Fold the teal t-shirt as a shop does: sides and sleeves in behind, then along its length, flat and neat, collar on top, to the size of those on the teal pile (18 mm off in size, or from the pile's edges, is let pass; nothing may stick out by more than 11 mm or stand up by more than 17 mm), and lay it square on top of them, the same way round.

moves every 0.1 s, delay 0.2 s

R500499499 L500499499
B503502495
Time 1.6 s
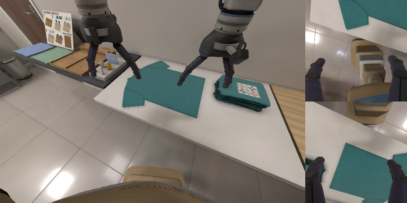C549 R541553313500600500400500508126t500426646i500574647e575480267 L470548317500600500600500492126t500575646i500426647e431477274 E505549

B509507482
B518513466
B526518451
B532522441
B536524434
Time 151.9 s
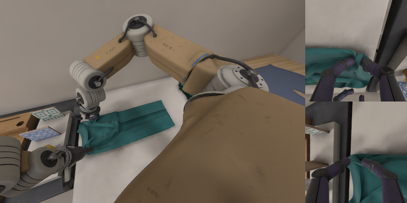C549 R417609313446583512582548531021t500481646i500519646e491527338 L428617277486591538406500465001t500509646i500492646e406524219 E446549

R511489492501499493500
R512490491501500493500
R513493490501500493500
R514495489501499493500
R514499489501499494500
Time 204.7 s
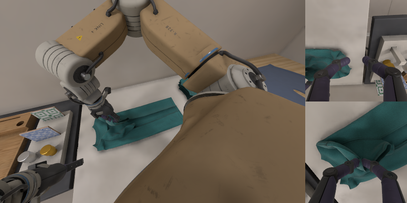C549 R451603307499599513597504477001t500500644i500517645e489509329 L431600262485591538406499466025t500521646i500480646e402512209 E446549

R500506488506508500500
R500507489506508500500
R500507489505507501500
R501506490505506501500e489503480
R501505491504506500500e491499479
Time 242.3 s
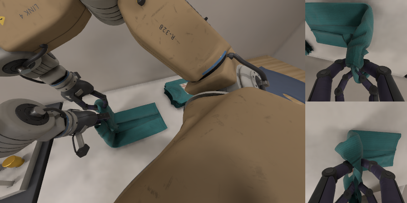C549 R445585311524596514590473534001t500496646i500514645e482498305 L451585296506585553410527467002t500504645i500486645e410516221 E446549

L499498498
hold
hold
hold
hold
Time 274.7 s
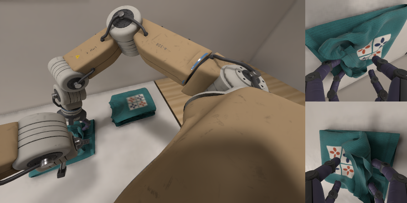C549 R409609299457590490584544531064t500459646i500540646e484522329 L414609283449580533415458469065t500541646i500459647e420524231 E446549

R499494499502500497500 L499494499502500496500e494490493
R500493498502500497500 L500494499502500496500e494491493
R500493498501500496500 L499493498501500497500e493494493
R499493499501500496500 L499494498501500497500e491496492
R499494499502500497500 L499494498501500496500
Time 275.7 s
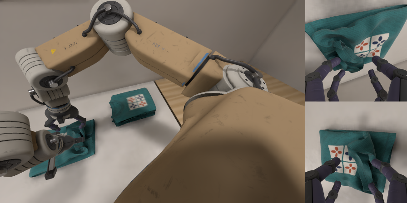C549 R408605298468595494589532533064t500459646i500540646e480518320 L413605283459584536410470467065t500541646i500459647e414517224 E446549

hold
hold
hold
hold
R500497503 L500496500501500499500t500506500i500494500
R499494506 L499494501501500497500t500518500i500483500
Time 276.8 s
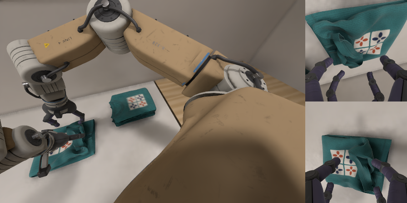C549 R407601303470595496590530532064t500459646i500540646e479516319 L412601284466586539408479466099t500558646i500443647e410516220 E446549

R501492516 L496494507502500494500
R502493517502500501500 L496494508502500494500
R504493517502500501500 L496494509502500494500
R505494517 L496495509503500494500
R504494518501501501500 L495496509503500494500
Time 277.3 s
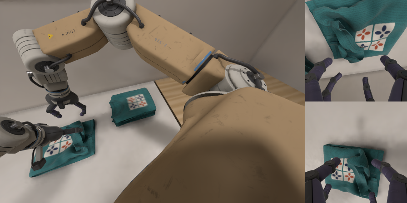C549 R407598312469595499590530533064t500459646i500540646e481514321 L410599289475588541407490466100t500559646i500442647e406516216 E446549

R504494517502501501500 L495497510503500494500
R505494516 L495498510503500493500
R506495516502501500500 L495500510503500493500
R506496515 L495501509503500493500
R505496513501500500500 L496503509503500494500
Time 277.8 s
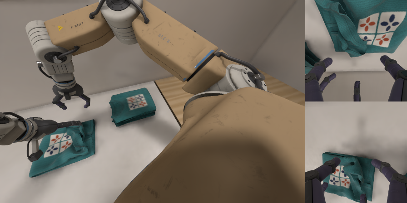C549 R409595322468595501590530533064t500459646i500540646e485513325 L407598295486588546406503465101t500559646i500442647e403519213 E446549

R505496512501500501500 L496504508503500494500
R505497510 L496506507502500494500
R504497508501500500500 L497506506502500494500
L498508504503500494500
R501498500 L498508502503500495500
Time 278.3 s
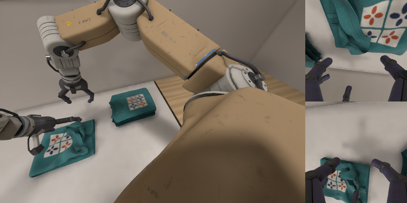C549 R411594329467594503590530533064t500459646i500540646e488512328 L405601300497587549407516466101t500559646i500442647e401524213 E446549

R501499499 L499508501502500495500
L499507501502500495500
L499506501502500495500
L500507499502500496500
L501506499502500497500
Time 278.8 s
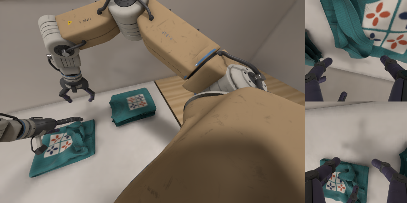C549 R411594330467594504590530533064t500459646i500540646e488511329 L404606302505585553409526467101t500559646i500442647e399530211 E446549

L501504499501500497500
L501502499501500498500
hold
hold
hold
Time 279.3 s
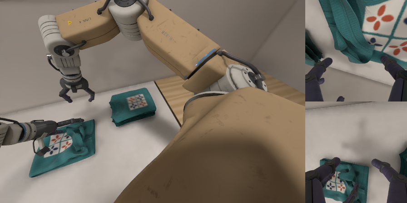C549 R411594330467594504590530533064t500459646i500540646e488511329 L404609302510583555411532467101t500559646i500442647e398534210 E446549

hold
L503499500
L505499501500500499500
L507498501
L508498501
L508498501
L508498501
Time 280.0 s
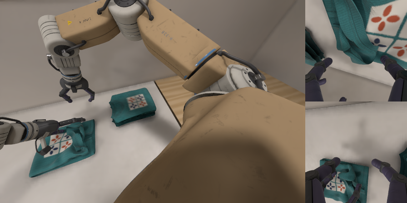C549 R411594330467594504590530533064t500459646i500540646e488511329 L406609303510583555411533467101t500559646i500442647e398534211 E446549

L509498501501500499500
L510497502
L510496502
L511495502
L510495501500500499500
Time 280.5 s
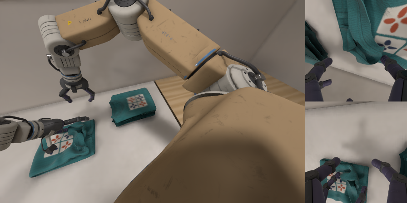C549 R411594330467594504590530533064t500459646i500540646e488511329 L410608304511583555412534468101t500559646i500442647e399535212 E446549

L510494502
L510493502e504496506
L510492502501500499500e503495503
L510492502
L510492502
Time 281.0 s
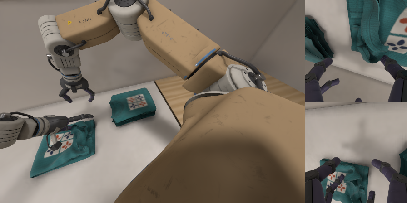C549 R411594330467594504590530533064t500459646i500540646e488511329 L416605306512582555412535468101t500559646i500442647e400533213 E446549

L511492503500500499500
L511494503
L511494503
L511495503501500499500
L512496503
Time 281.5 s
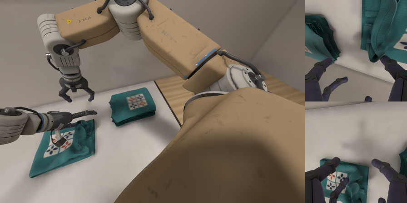C549 R411593330467594504590530533064t500459646i500540646e488511328 L421602308513582556413536468101t500559646i500442647e402531215 E446549

L512497503
L512497503500501499500
L511498503
L511500503501500499500
L511500503
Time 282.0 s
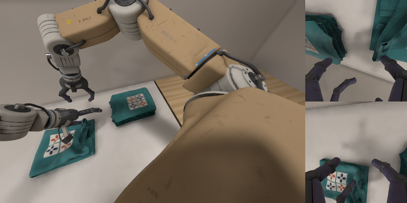C549 R411593330467594504590530533064t500459646i500540646e488511328 L427600310515581556413538468101t500559646i500442647e404531218 E446549

L510500502
L510500502500500499500
L510501502
L509501502
L508501502501500499500
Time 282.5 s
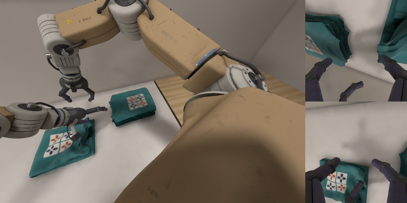C549 R411593330467594504590530533064t500459646i500540646e488511328 L433601312516581557414540469101t500559646i500442647e406532220 E446549

L508501502
L507501501
L507501501
L506501501
L505501500500500499500
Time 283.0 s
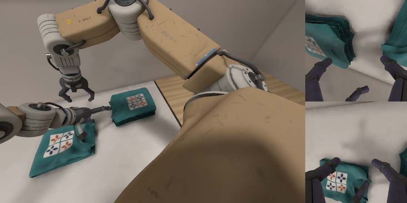C549 R411593330467594504590530533064t500459646i500540646e488511328 L436603314517580557414541469101t500559646i500442647e408533222 E446549

L503500499
hold
hold
Rt500505500i500495500 L501496496500500502500t500487500i500512500
L501493494499500503500
Rt500505500i500495500 L500491492498500504500i500512500
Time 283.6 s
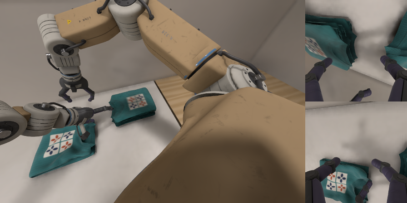C549 R411593330467594504590530533064t500459646i500540646e488511328 L438603314518580557414541469101t500559646i500442647e409534223 E446549

Rt500505500i500495500 L498492490498500504500t500496500i500512500
R502499496t500507499i500490499 L498494488498500504500t500498500i500512500
R502499492500500498500t500502500i500497500 L497494486497500505500t500496500i500512500
R503499490t500509498i500488498 L496494485497500506500t500493500i500505500
R504500489501500498500t500499500i500502500 L496495484497500506500t500491500i500505500
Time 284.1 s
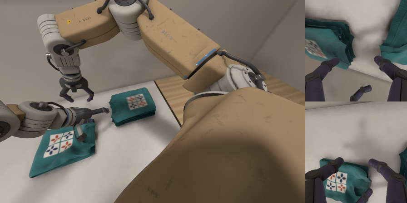C549 R412593329467594504590530533048t500467646i500532646e488511328 L437600310512583555412535468070t500546646i500460647e408530222 E446549

R504501489501500497500 L497497484496500506500t500500499i500502500e501487498
R504502487500500497500t500495501i500506501 L496497483496500506500t500494499i500514498
R504502486500500497500 L496497483496500506500t500495500i500501500
R504502486500500496500 L495498483496500506500t500495500i500499500
R504502486500500496500 L495498483496500506500t500497501
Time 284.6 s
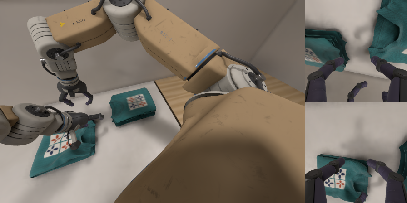C549 R413595324472596504591525533045t500468646i500530646e486511326 L435599302503587550409523466054t500539646i500469646e408524221 E446549

R504503486500500497500 L495499483496500507500t500499500
R504503486500500497500 L495500483496500507500t500499500
R505503486500499497500 L496500484497500506500
R504504486500499496500 L495500485497500506500
R504504487500500496500 L496501485496500506500
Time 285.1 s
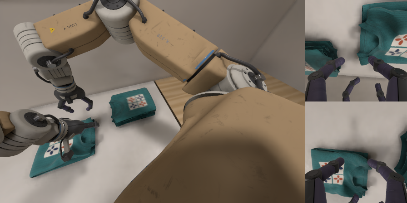C549 R415597317478598504592519533047t500467646i500531646e483511321 L431599293492590544407509465048t500533646i500468646e409520220 E446549

R504504488500500497500 L496502485496500505500
R504504488500500497500 L497502486497500505500
R504505489500500497500 L497502488498500505500
R503504490501500498500 L497503489498501505500
R503503492500500498500 L498503490497500504500
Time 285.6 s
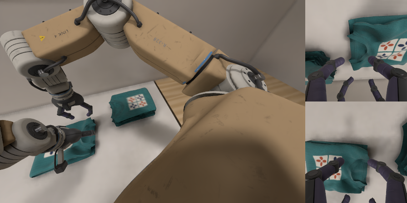C549 R417600310484599504593513534047t500467646i500531646e480513317 L429601285483591538406498465048t500533646i500468646e409517220 E446549

R503503493500500498500 L499503492498500503500
L500501495499500502500
hold
hold
L501499500
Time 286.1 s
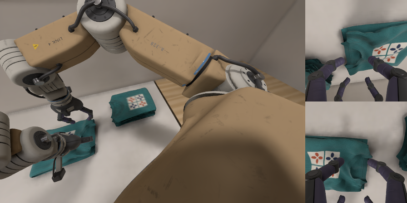C549 R418602307488599504594510534047t500467646i500531646e478514314 L427603281477591536407490466048t500533646i500468646e410517221 E446549

L500499500t500506500i500494500
L498499499t500518500i500482500
L495498498t500529500i500471500
L493498498500500499500t500528500i500469500
L491499498
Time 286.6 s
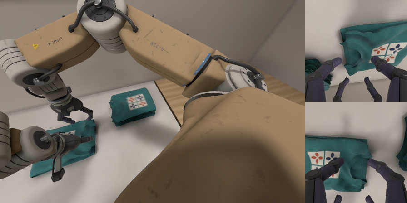C549 R418602307488599504594510534047t500467646i500531646e478514314 L426603281477591535407490466069t500544646i500458647e410517221 E446549

R501499499 L490499497501500499500t500509499
L489498497
L489498498t500502500
L489499498500500499500
R500499500 L488499497e492500490
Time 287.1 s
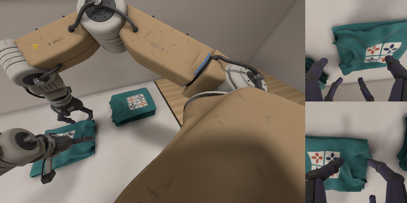C549 R418602307488599504594510534047t500467646i500531646e478514314 L421602280479591536406492466120t500568646i500432647e406518217 E446549

R498499501 L486499497501500499500e491501489
R497500502 L487499498501500499500e492501490
R496502503 L486500498500500499500
R497504503499500500500 L486500498500500499500
R498504503 L486500498501500499500
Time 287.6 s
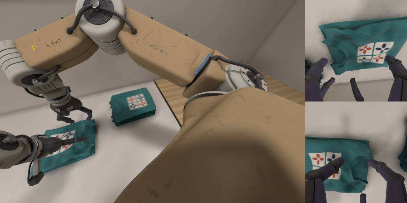C549 R416603308488599504594510534047t500467646i500531646e477515313 L413603279481591537406494466121t500569646i500432647e402518212 E446549

R498505503 L487501498501500499500
R498506503 L487502498501500499500
R498507503500500499500 L488504498
R499507503 L489506498500500499500
R500506502 L490507499500500499500
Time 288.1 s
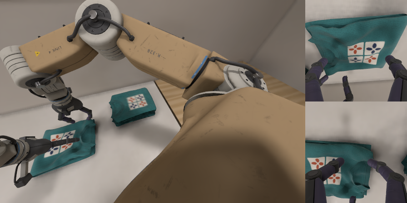C549 R414606309489599503594510534047t500467646i500531646e476518312 L405604279483591538406496466121t500569646i500432647e398520207 E446549

R501507502 L493508500501500499500
R500506503499499500500 L495509500501500499500
R500506503 L497509500
R501505502 L499509500500500499500
R501505502 L500508499
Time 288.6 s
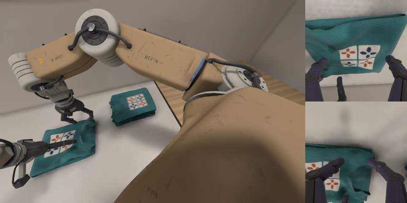C549 R413611311490599502593509534047t500467646i500531646e474522311 L401609279485591538406499466121t500569646i500432647e396524205 E446549

R501504502 L500507500
R501504502 L501506500501500499500
R501505502 L501508500
R501507502 L501510499
R502508501 L502509499
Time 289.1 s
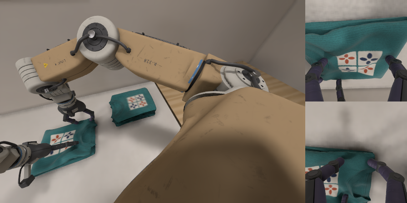C549 R413614312490599502593509535047t500467646i500532646e474524311 L400614279486591539406500466121t500569646i500432647e395527205 E446549

R502507500 L501508500
R502505500 L501506500t500499500
R502503500 L501504499
hold
Li500501500
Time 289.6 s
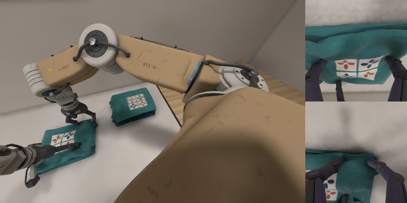C549 R413618313490599502593509535047t500467646i500531646e473528311 L400619279487591539406501466121t500569646i500432647e395531205 E446549

Ri500502501
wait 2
R501496499 L502498499
R501492499i500503501 L502494499i500502501
R502486500 L502488499
R502481501i500501501 L501483499
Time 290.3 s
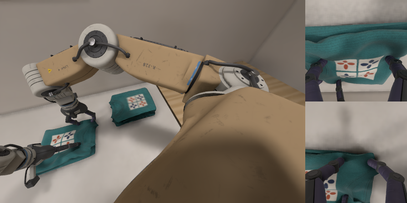C549 R412617313490599502593509535048t500467646i500532647e473528311 L400618279487591539406501466121t500569646i500432646e395531205 E446549

R502479503i500499500 L501479500
R503479505 L501479499i500499500e502485499
R502480507 L501480500
R502481508 L501482500
R502484509 L501485500
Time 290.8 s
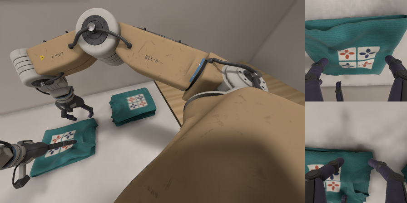C549 R413608315490599502593509534048t500467646i500533647e475522311 L400609279486591539406501466119t500568646i500432647e395525204 E446549

R501488508 L501489499
R501493505 L502494499
R502497501
hold
hold
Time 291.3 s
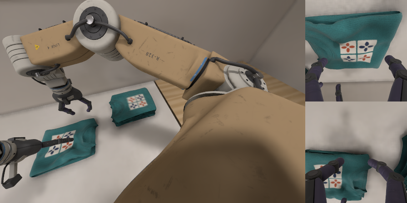C549 R412602319490599502593509535048t500467646i500532647e475518311 L400604279486591539406501466120t500568646i500432647e396521203 E446549

hold
hold
R503500500 L501499500
R504500500 L501499501
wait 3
R503498498499500500500t500496500i500504500 L502499496500500501500t500488500i500512500
R503498496 L503499493499500501500
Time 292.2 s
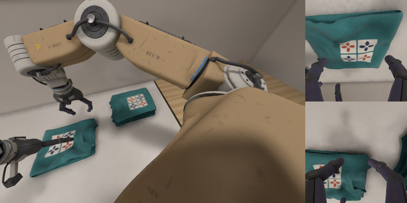C549 R413602319490599502593509535048t500467646i500532647e476518312 L400604279486591539406501466120t500568646i500432647e396521203 E446549

R504499495498500499500 L503500491498500501500t500492500i500507500
R504499495498500499500 L503502490498500501500t500496501i500508502
R504499495498500499500 L503503489498500501500t500503500i500502500
R505498494498500499500 L504504489498500501500t500502499
R505499493498500500500 L503506490498500501500t500499499
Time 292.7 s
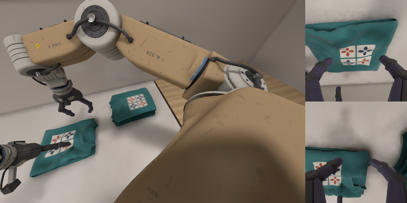C549 R414602317491600499593509534056t500464646i500536647e476518312 L401605275485592536406498466096t500557647i500444648e395521202 E446549

R505499493497500500500 L503508491498500501500t500489500i500515500
R505499493497500499500 L503509494498500501500t500499500i500500499
R505500493497500499500 L502508495498500501500t500501500
R505500492497499499500 L502507496
R505500492497499499500 L502507498499500500500i500496500
